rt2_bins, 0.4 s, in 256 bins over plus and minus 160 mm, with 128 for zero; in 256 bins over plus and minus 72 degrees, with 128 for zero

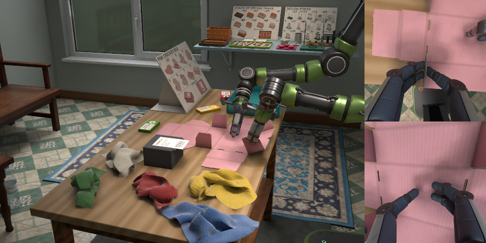R 551 -70 802, 17 22 -96, 1 -97 -23, 24, tips 0 -22 145, 12 21 147, -12 18 144. L 470 79 845, 32 -5 -95, -16 -99 0, 0, tips 0 7 144, 12 -7 146, -12 -6 146. Base. Camera 410 1473 1466, 21 -91 -37, -98 -22 -2

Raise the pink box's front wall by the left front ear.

0 128 128 128 128 128 128 166 128 128 128 128 128 128 128 128 128 147 125 124 130 141 128 255 128 128 128 128 128 128 128 128 128 128 128 128
